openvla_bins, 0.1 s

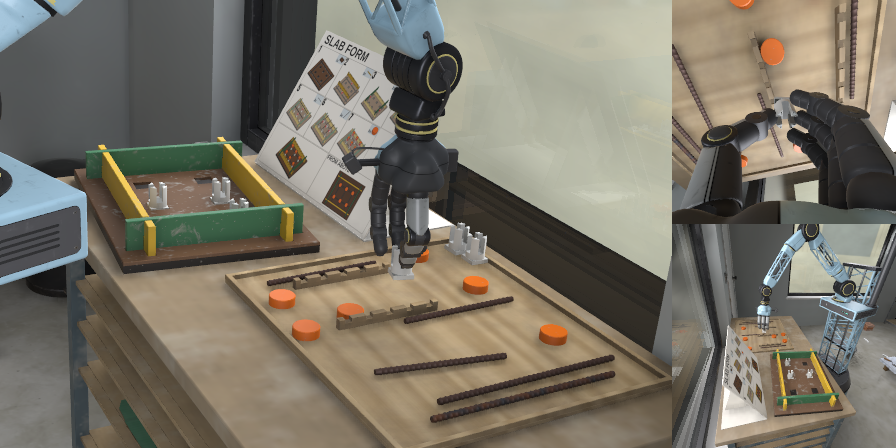R 100 33 1607, -6 90 44, -20 -44 88, 22, tips 0 -21 176, 30 16 176, 0 24 179, -30 16 176. Camera 1556, 6 -92 -39

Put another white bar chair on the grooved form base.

112 122 136 127 126 128 12 128 128 128 128 128 128 128 128 128 128 128 128
